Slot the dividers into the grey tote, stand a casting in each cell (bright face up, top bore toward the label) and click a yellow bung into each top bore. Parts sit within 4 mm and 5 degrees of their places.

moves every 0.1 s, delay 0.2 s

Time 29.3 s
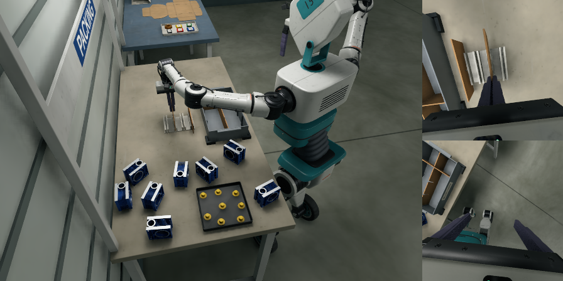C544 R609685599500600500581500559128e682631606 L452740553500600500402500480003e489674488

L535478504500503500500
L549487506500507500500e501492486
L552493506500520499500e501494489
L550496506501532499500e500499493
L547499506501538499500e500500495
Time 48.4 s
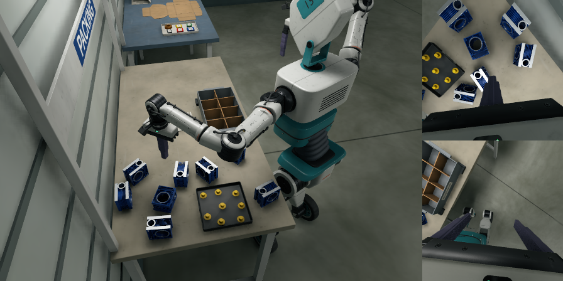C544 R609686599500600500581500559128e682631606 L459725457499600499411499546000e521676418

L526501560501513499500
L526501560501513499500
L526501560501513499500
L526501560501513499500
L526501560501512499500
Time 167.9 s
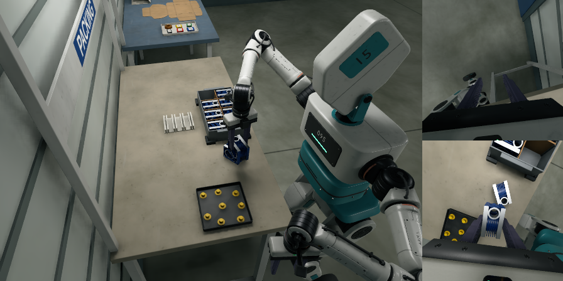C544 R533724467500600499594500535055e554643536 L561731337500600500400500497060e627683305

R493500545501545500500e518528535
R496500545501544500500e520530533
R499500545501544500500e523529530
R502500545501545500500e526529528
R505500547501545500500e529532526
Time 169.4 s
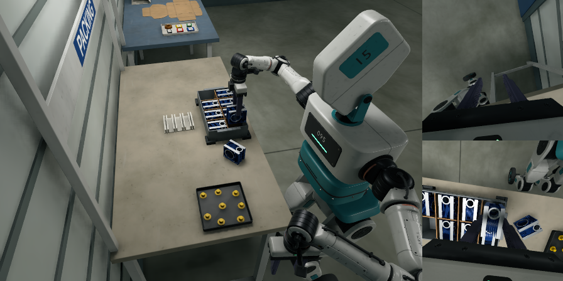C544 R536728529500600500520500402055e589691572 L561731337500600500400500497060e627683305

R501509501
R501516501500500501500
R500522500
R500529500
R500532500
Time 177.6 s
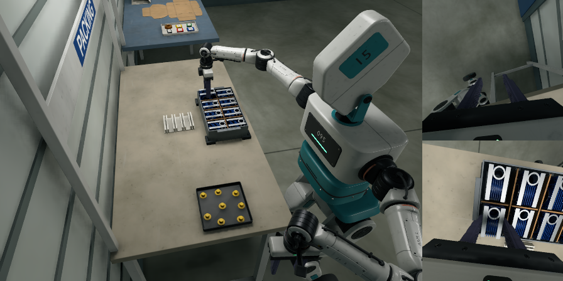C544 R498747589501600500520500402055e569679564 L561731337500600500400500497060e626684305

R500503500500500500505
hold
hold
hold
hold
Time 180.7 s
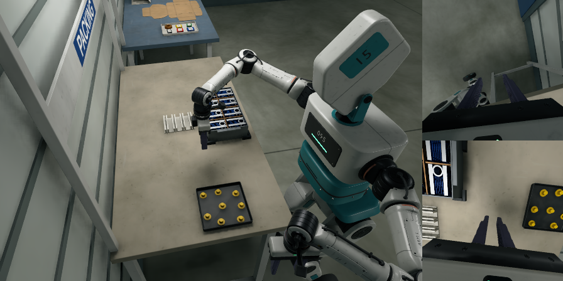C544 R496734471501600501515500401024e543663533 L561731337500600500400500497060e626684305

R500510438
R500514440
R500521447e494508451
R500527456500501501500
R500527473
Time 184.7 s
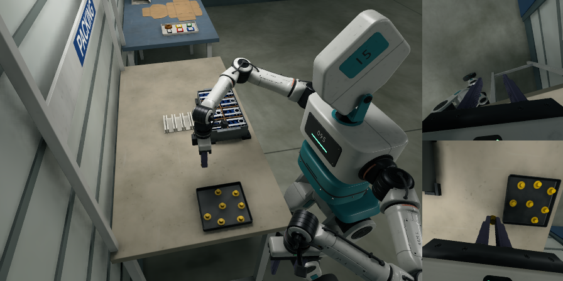C544 R497736453500600499514500401014e535663514 L561731337500600500400500497060e626684305

R502501562501499500500e522505547
R502501562501499500500
R502500561
R501500561500499499500
R501500561
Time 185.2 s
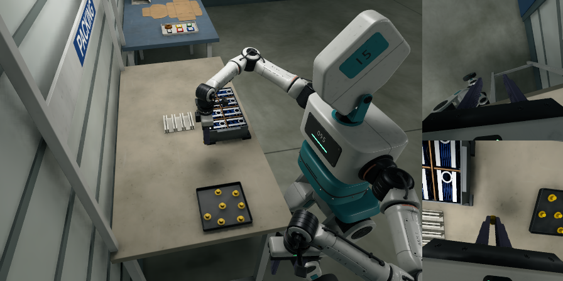C544 R499736487500600500516500401014e547665541 L561731337500600500400500497060e626684305

R502500562501499500500
R502500561
R501500561501499500500
R501500561
R502500561501499500500
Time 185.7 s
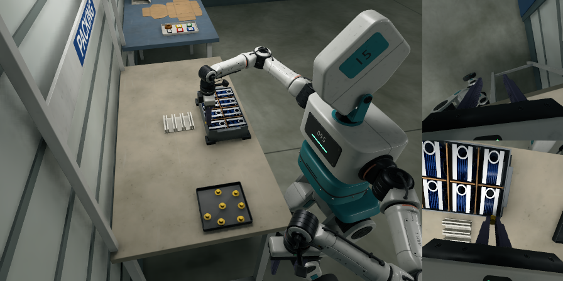C544 R501736521500600499518499402014e563673559 L561731337500600500400500497060e626684305

R501500561
R501501561501499500500
R502501561
R501502562
R501503561
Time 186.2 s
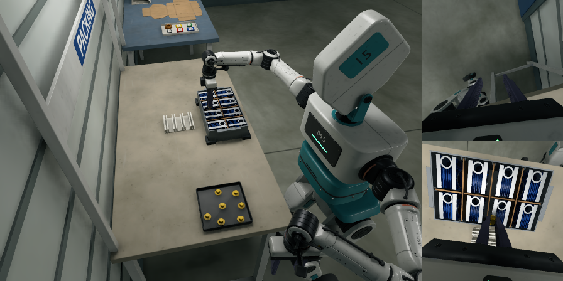C544 R502737555500600499519499402014e575679567 L561731337500600500400500497060e626684305

R501504557501499500500
R501504551
R500506538
R499507524
R498505511
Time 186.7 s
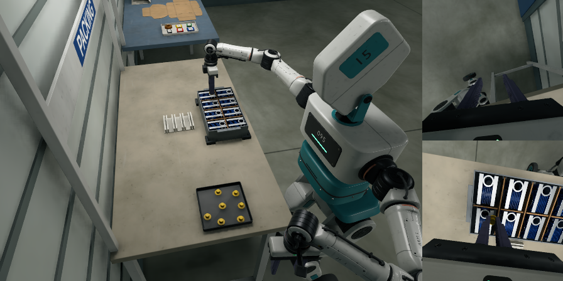C544 R504739586501600499520499402014e577681568 L561731337500600500400500497060e626684305

hold
hold
hold
hold
hold
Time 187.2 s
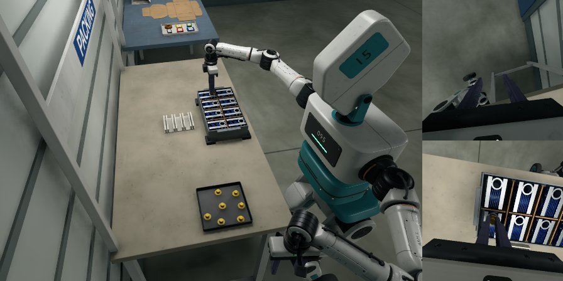C544 R504740590500600500520500402014e575680567 L561731337500600500400500497060e626684305

hold
R500500499
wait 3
R501503501
R502506501
R502508501
R501508501
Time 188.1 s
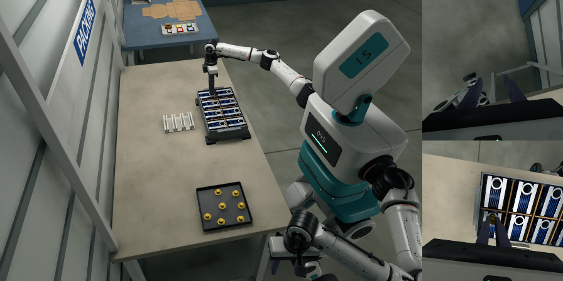C544 R504741590500600500520500402014e575680567 L561731337500600500400500497060e626684305

R500509501
R500509500
R500511500
R500514500
R501515500
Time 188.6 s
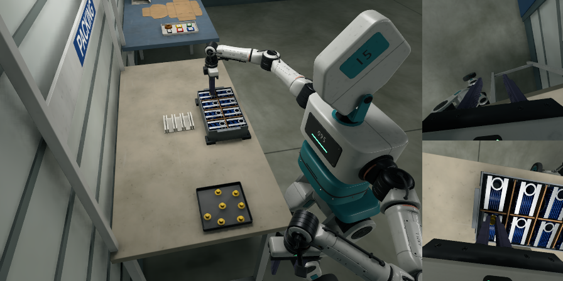C544 R505744590500600500520500402014e576681568 L561731337500600500400500497060e626684305

R501513500
R501509501
R501504500
R500500500
R500497500
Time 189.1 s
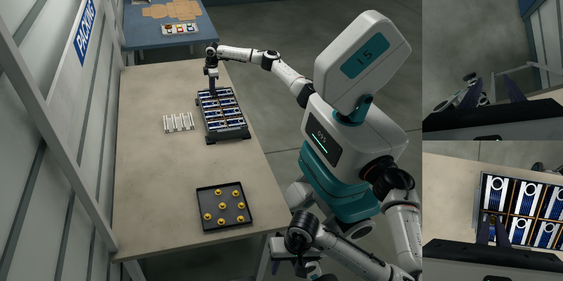C544 R505744590500600500520500402014e576681568 L561732337500600500400500497060e626684305

R500496500
hold
hold
hold
R500502500
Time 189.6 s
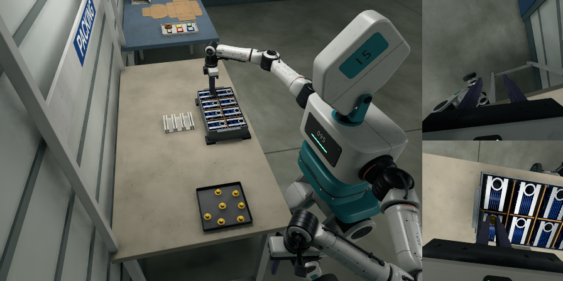C544 R505744590500600500520500402014e576681567 L561731337500600500400500497060e626684305

R500504500500500501510
R500503500
hold
hold
hold
hold
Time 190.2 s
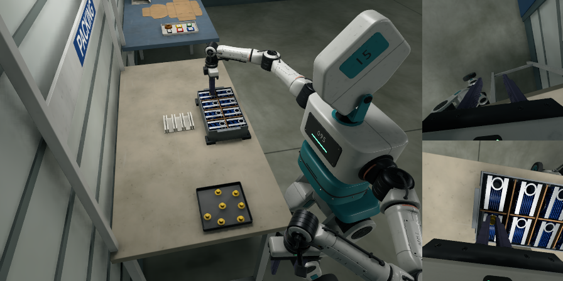C544 R505744590500600500520500402014e576681568 L561731337500600500400500497060e626684305

R501500500
R501494500
R500485500
R499472500
R500464497
R501470484
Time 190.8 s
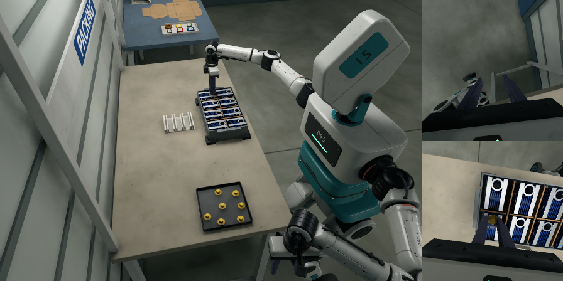C544 R505741590500600500520500402024e576681568 L561731337500600500400500497060e626684305

R500481468
R500490453
R500494443
R500497439499501499500
R500498438
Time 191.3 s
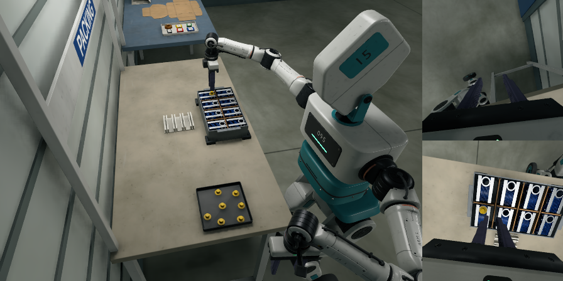C544 R504728577499600501520501402024e577680568 L561731337500600500400500497060e626684305

R500500438
R500500438499501499500e488491492
R500500438
R500500438
R500501437499501500500
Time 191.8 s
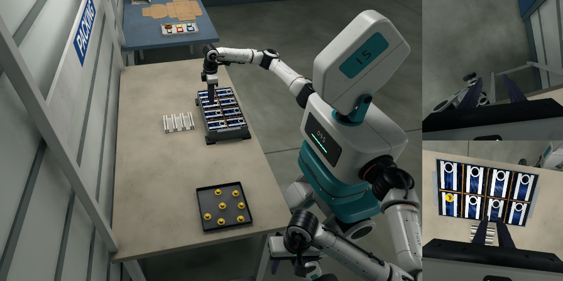C544 R503727540500600501519501402024e571677565 L561731337500600500400500497060e626684305

R500500437
R500500438e475486478
R500500439
R500500439499501500500
R500500438
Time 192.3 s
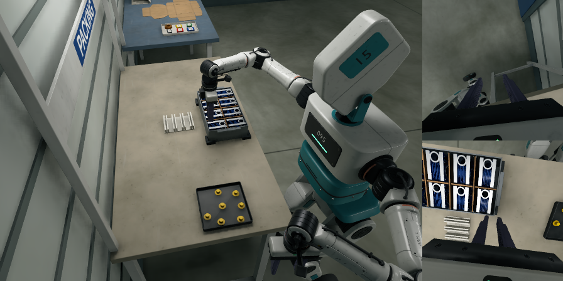C544 R503727506500600501518501402024e557670553 L561731337500600500400500497060e626684305

R500500439499501500500
R500500439e476489461
R501500439e478488457
R500500439499501500500
R500500439
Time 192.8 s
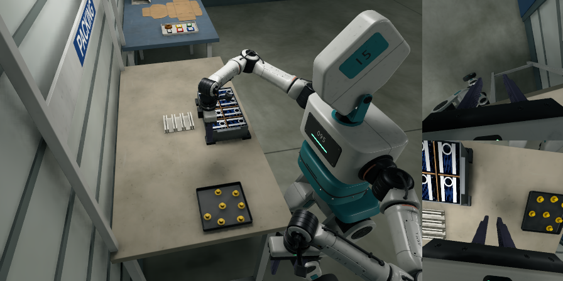C544 R502727476500600501516500401024e544665537 L561731337500600500400500497060e626684305

R499500439
R500502439500501501500
R500504439
R500508440
R500512441
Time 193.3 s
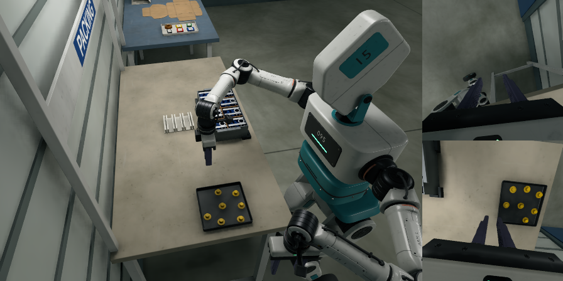C544 R501727442500600501514501401024e534662509 L561731337500600500400500497060e626684305

R500519443499501500500
R499526447
R498535459
R498539472
R498533485
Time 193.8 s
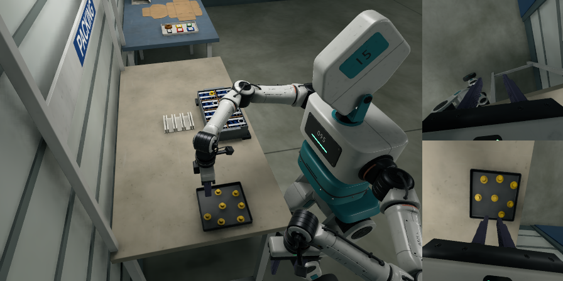C544 R501736410502600501513500401024e535669476 L561731337500600500400500497060e626684305

R498523495
R498512499
hold
hold
hold
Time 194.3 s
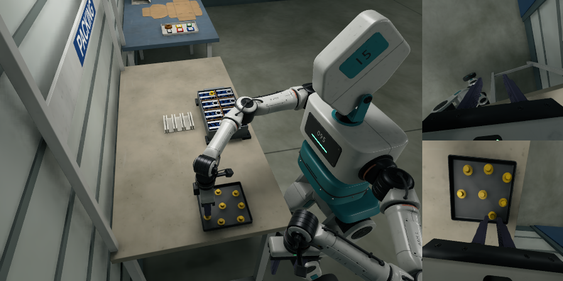C544 R501751401501600500513500401024e537678466 L561731337500600500400500497060e626684305

hold
hold
R501509500
R501519501
R501523501
R500522500
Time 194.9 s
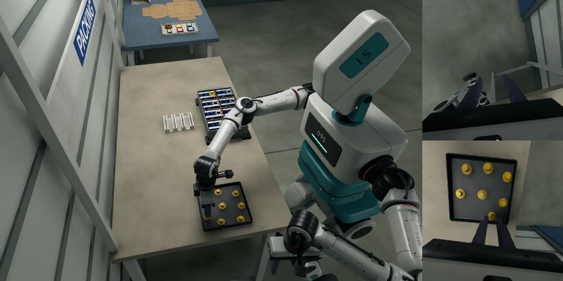C544 R501753401500600500513500401024e537678467 L561731337500600500400500497060e626684305

R500516500
R500509500500500501476
hold
hold
hold
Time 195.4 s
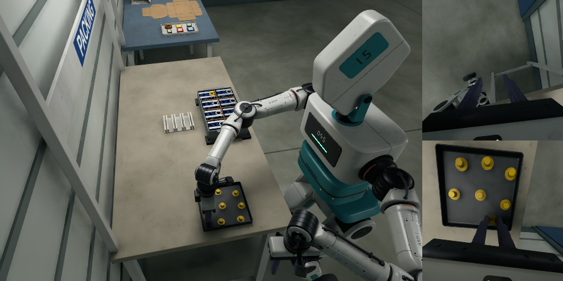C544 R501761401500600500513500401024e537683467 L561731337500600500400500497060e626684305

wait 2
R500501500
R500493500
R500482501
R501465504
R501454511
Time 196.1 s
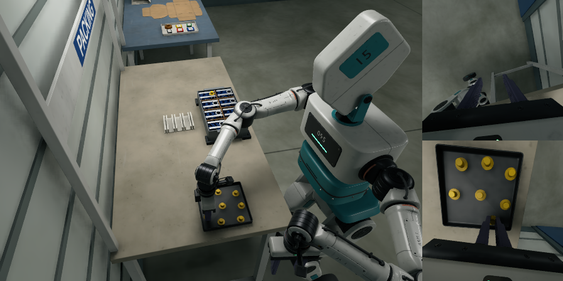C544 R501760401500600500513500401014e537682467 L561731337500600500400500497060e626684305

R502455528
R503464545500499499500e490471550
R503477557e491480560
R504489563e495490564
R505497565501499498500e500495564
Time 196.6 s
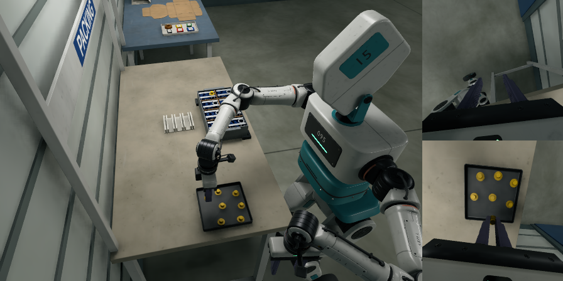C544 R502738416499600499514499401014e533667489 L561731337500600500400500497060e626684305

R505500566
R504501566501499499500
R504501566
R504501566501499499500
R504502566501498499500
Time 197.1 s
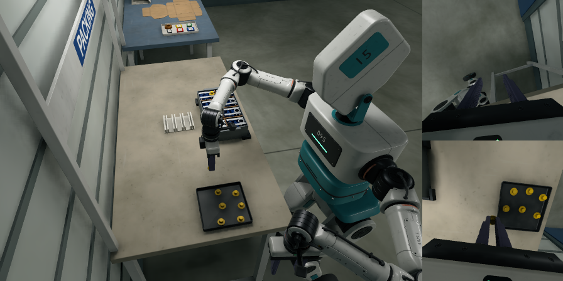C544 R505736448499600499515499401014e535666517 L561731337500600500400500497060e626684305

R504501566
R504501566
R504501565501499499500e533509542
R504501565e535510538
R504500565501499500500e536513534
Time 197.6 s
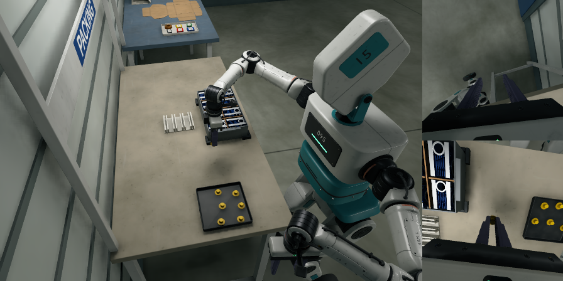C544 R508736488500600499517499402014e554672551 L561731337500600500400500497060e626684305

R504501565501499500500e537513530
R503502565501499500500
R503502564
R503503561
R503505556
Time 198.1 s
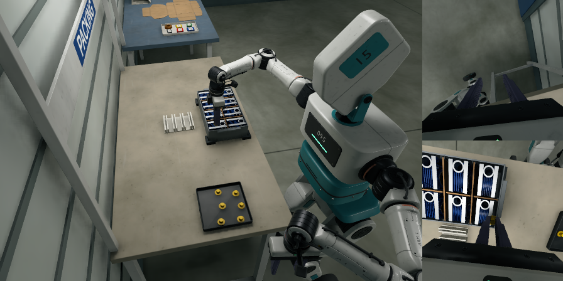C544 R511737520500600499520499402014e571678565 L561731337500600500400500497060e626684305

R503507542
R502508527501499500500
R500505513
hold
R500500500
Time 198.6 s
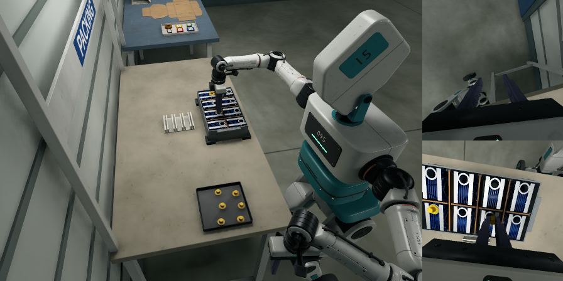C544 R513740546500600499520499402014e583684571 L561731337500600500400500497060e626684305

hold
R500501500
R501503500
R501506501
R501508501
